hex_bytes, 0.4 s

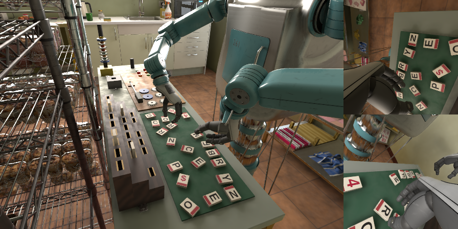R 6 442 684, -10 99 -7, 71 2 -71, 39, tips 15 20 125, 21 74 125, 4 74 126. L 105 352 450, -64 63 44, -75 -64 -16, 35, tips 15 -22 125, 21 -72 126, 4 -71 125. Base. Camera 501, 1 53 85, 100 -3 0

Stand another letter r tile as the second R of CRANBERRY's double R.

82180A88F7909497AC9978008008008008008008008008007F87EB7EA91783A8DEA30800800800800800800800800800800800800
